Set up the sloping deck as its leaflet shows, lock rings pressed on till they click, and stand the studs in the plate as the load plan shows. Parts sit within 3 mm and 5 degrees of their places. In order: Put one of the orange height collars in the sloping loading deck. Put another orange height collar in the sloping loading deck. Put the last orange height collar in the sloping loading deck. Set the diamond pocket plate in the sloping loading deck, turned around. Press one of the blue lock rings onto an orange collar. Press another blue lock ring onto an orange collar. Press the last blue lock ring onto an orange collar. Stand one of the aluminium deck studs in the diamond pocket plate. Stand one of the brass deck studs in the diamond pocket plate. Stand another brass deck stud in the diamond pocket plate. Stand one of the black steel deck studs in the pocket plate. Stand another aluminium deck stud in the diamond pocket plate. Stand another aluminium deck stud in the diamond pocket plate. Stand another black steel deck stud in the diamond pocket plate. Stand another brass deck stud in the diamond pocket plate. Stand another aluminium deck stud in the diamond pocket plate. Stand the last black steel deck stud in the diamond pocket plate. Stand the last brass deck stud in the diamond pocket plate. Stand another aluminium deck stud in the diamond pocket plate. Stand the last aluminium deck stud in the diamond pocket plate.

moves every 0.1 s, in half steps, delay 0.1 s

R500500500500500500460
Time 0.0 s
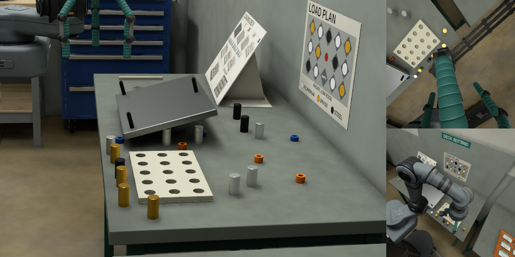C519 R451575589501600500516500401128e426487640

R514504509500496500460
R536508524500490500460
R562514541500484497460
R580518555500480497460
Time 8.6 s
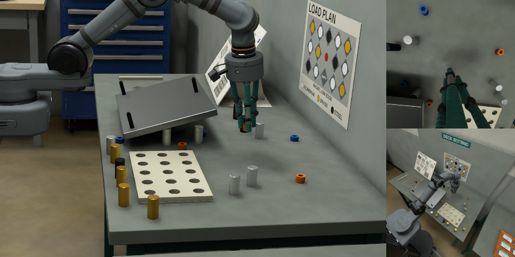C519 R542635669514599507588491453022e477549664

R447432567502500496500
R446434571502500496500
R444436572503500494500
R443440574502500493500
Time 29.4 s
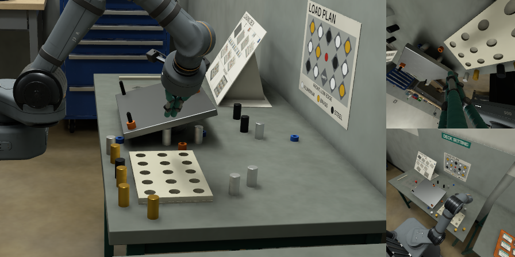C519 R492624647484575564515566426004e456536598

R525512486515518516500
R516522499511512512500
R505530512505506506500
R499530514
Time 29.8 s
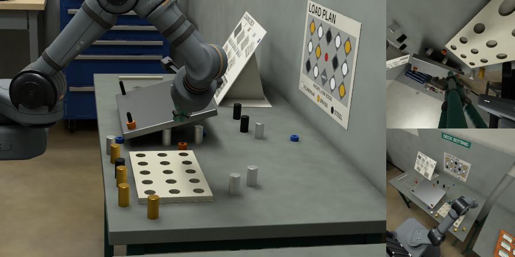C519 R497626643483565574497575434004e464542593

R497520511
hold
hold
hold
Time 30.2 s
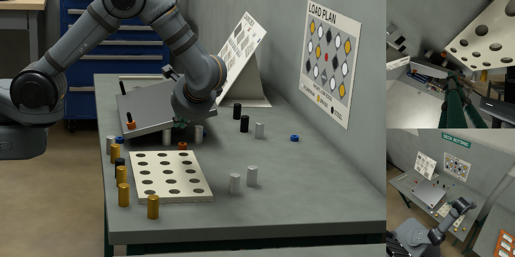C519 R497630646484564575496576435004e467544593

hold
R497512514
R493526531e506512513
R491534541
R493532536
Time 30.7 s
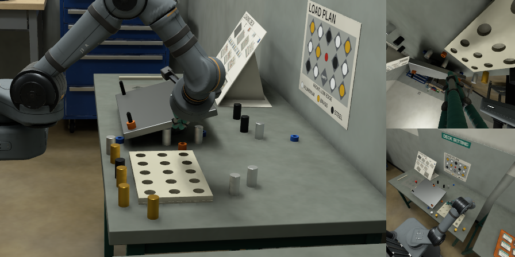C519 R497633649484564575496575435004e467545595

R493532536
R493532536
R491532538
R491530538
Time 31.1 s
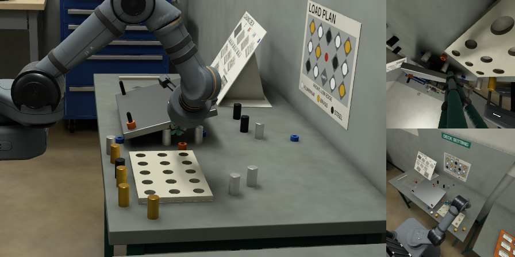C519 R495640657484564575496576435004e470548600

R493530536
R493532536
R493530534
R493526531
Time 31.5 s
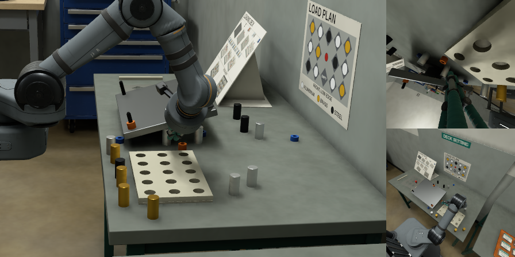C519 R494647665484564575496576435004e474551605

R493526528
R492526529
R493526531
R496524528
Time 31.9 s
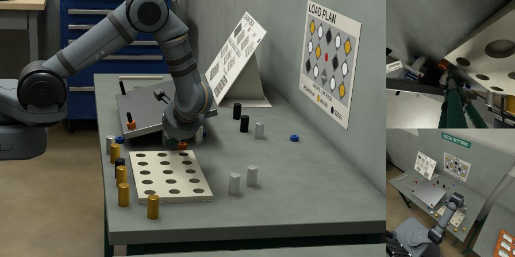C519 R492652671484564575496576435004e476555610

R503514519
R511506509499504499500
R517500506499512499500
R519500509500518500500
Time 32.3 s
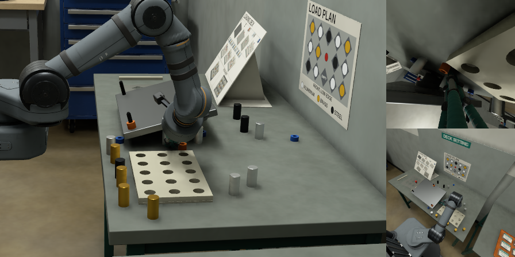C519 R493656676485564575496575434004e478557614

R525500510500526500500
R531500510500534500500
R534498507500538500500
R535500506500538500500
